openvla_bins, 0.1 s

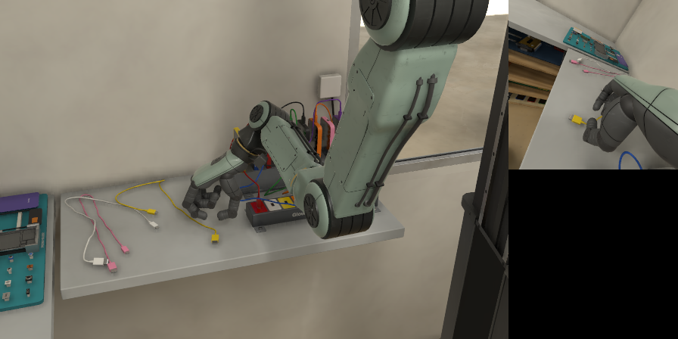R -94 113 1327, -1 94 35, -100 -3 6, 9, tips 22 36 129, 24 77 130, 8 52 89, -14 48 80. Camera 1612, -1 -88 -47

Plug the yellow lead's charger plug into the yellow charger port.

128 129 129 129 118 122 21 128 128 128 128 128 128 128 128 128 128 128 128
